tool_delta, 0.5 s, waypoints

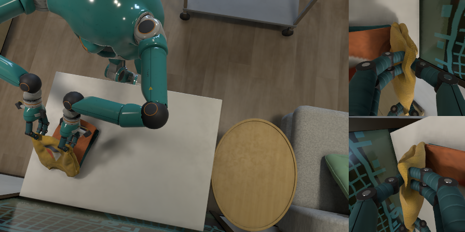R -562 1002 136, -18 70 -69, 27 71 64, 2, tips 0 -10 146, 12 9 145, -12 9 147. L -439 1006 87, -35 71 -62, -27 -71 -65, 2, tips 0 11 145, 12 -9 145, -12 -8 146. Base. Camera 1179, -1 98 21, 100 1 0

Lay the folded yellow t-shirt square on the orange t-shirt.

R501620499506500500498t500532480i500477489m500474486 L500384501494500500498t500469481i500522488m500524488 B500500500
